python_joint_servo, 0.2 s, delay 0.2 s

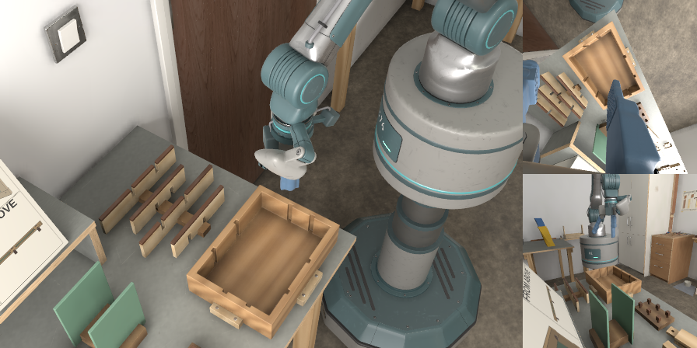R joints -32 23 108 0 49 32, 461 263 278, 0 0 -100, 0 100 0, 90. Torso joints 279. Base. Camera 635 935 1151, -11 -62 -78, -98 18 0
arm.servo_j([-0.554, 0.397, 1.889, -0.001, 0.855, 0.555])
arm.gripper.move(0.090)
torso.move(0.279)
base.move(0.000, 0.000, 0.000)

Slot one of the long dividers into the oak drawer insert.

arm.servo_j([-0.555, 0.396, 1.890, -0.003, 0.855, 0.557])
base.move(0.013, -0.018, 0.000)
